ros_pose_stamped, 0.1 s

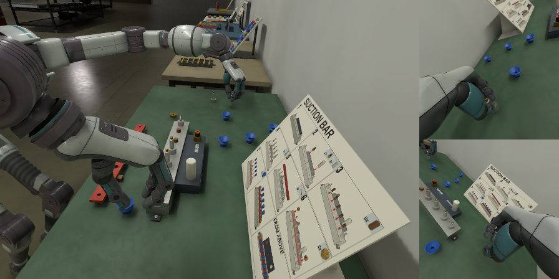R 869 -207 183, 0 0 -100, 81 59 0, 18, tips 21 39 153, 34 77 154, 9 77 154. L 846 611 58, 0 1 -100, -91 42 0, 2, tips 22 -44 153, 34 -69 155, 9 -66 154. Base. Camera 1069 -444 497, -25 80 -54, 94 33 5
right_pose: {position: {x: 0.8685, y: -0.2066, z: 0.1832}, orientation: {x: 0.451, y: 0.892, z: 0.000, w: 0.002}}
right_gripper: {position: 0.0182}
right_thumb: {thumb_x: 0.0211, thumb_y: 0.0386, thumb_z: 0.1528}
right_index: {index_x: 0.0339, index_y: 0.0772, index_z: 0.1544}
right_middle: {middle_x: 0.0086, middle_y: 0.0771, middle_z: 0.1544}
left_pose: {position: {x: 0.8455, y: 0.6114, z: 0.0581}, orientation: {x: -0.539, y: 0.843, z: 0.002, w: 0.002}}
left_gripper: {position: 0.0025}
left_thumb: {thumb_x: 0.0216, thumb_y: -0.0444, thumb_z: 0.1526}
left_index: {index_x: 0.0337, index_y: -0.0690, index_z: 0.1548}
left_middle: {middle_x: 0.0089, middle_y: -0.0656, middle_z: 0.1543}
base: {forward: 0.0000, left: 0.0000, turn_left: 0.000}

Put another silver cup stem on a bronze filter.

right_pose: {position: {x: 0.8683, y: -0.2068, z: 0.1834}, orientation: {x: 0.451, y: 0.892, z: 0.000, w: 0.002}}
right_gripper: {position: 0.0183}
right_thumb: {thumb_x: 0.0211, thumb_y: 0.0381, thumb_z: 0.1528}
right_middle: {middle_x: 0.0086, middle_y: 0.0771, middle_z: 0.1545}
left_pose: {position: {x: 0.8373, y: 0.5695, z: 0.0731}, orientation: {x: -0.537, y: 0.843, z: 0.002, w: 0.002}}
left_gripper: {position: 0.0000}
left_thumb: {thumb_x: 0.0223, thumb_y: -0.0518, thumb_z: 0.1504}
left_index: {index_x: 0.0327, index_y: -0.0645, index_z: 0.1533}
left_middle: {middle_x: 0.0085, middle_y: -0.0637, middle_z: 0.1529}
base: {forward: -0.0001, left: 0.0000, turn_left: 0.000}
